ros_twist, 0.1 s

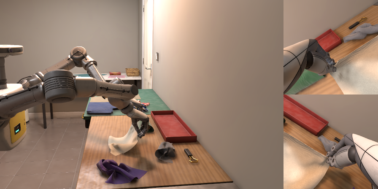R 730 -98 111, -1 14 -99, 100 7 0, 0, tips 19 52 133, 27 59 137, 5 47 133, -11 51 131. L 728 118 108, -1 -14 -99, -100 6 0, 0, tips 17 -44 135, 25 -53 135, 9 -53 135, -11 -52 132. Base. Camera 601 -1314 571, 11 97 -21, 99 -11 1

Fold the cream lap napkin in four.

right_twist: {linear: {x: 0.001, y: 0.000, z: 0.029}, angular: {x: 0.00, y: 0.00, z: 0.00}}
right_gripper: {position: 0.000}
right_thumb: {thumb_x: 0.000, thumb_y: 0.000, thumb_z: 0.000}
right_index: {index_x: 0.000, index_y: 0.000, index_z: 0.000}
right_middle: {middle_x: 0.000, middle_y: 0.000, middle_z: 0.000}
right_ring: {ring_x: 0.000, ring_y: 0.000, ring_z: 0.000}
left_twist: {linear: {x: 0.011, y: 0.001, z: 0.019}, angular: {x: 0.00, y: 0.00, z: 0.00}}
left_gripper: {position: 0.000}
left_thumb: {thumb_x: 0.000, thumb_y: 0.000, thumb_z: 0.000}
left_index: {index_x: 0.000, index_y: 0.000, index_z: 0.000}
left_middle: {middle_x: 0.000, middle_y: 0.000, middle_z: 0.000}
left_ring: {ring_x: 0.000, ring_y: 0.000, ring_z: 0.000}
cmd_vel: {linear: {x: 0.000, y: 0.000}, angular: {z: 0.00}}
